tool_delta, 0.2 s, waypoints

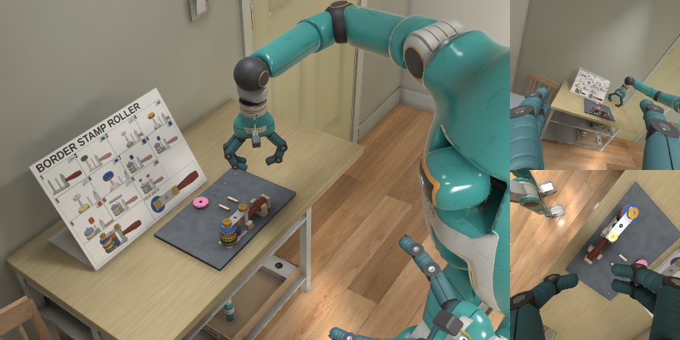R -40 840 1077, 0 100 -1, -99 -1 -12, 42, tips 0 -30 129, 12 29 131, -12 29 130. L 124 601 501, -69 7 72, 63 -43 65, 126, tips 0 75 145, 12 -74 147, -12 -74 147. Base. Camera 993, -3 62 78, 100 5 0

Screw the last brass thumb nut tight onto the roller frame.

done
